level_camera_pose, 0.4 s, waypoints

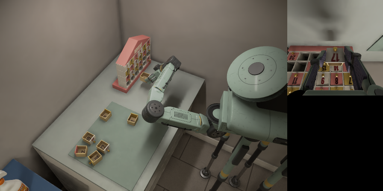R 33 1130 1108, -54 79 29, -47 0 -88, 49. Base. Camera 1255, -1 76 65, 100 1 0
R508782527446579529453500412049 B500500500

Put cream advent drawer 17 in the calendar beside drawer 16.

R517781566446579530452500412040
